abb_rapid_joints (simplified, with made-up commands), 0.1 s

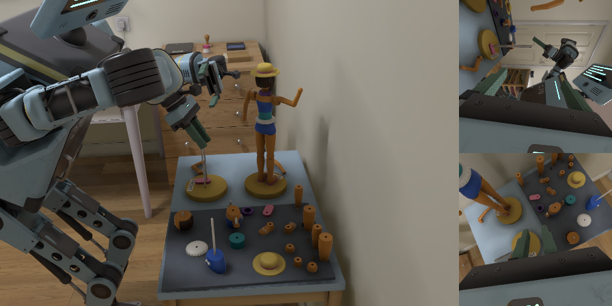R joints 143 19 -108 125 72 -86 120, 461 -69 220, 53 -12 -84, -22 -98 1, 24. L joints 53 61 -21 97 149 -81 -6, 442 271 243, -11 -99 -6, -22 -4 97, 110. Torso joints 351. Base. Camera 595 -1066 741, -6 87 -49, 100 4 -5
T_ROB_R: MoveAbsJ [142.9,19.1,-108.0,125.5,71.9,-85.5,119.8], v10, fine, tool0;
T_ROB_R: g_MoveTo 24.4;
T_ROB_L: MoveAbsJ [53.3,61.2,-21.5,97.0,149.2,-80.6,-5.5], v10, fine, tool0;
T_ROB_L: g_MoveTo 110.0;
Set_torso [351.1];
Set_base [0.0,0.0,0.0];

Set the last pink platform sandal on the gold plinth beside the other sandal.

T_ROB_R: MoveAbsJ [140.4,22.0,-112.1,120.9,64.8,-83.0,116.7], v400, fine, tool0;
T_ROB_L: MoveAbsJ [53.3,61.1,-21.5,97.0,149.2,-80.7,-5.5], v10, fine, tool0;
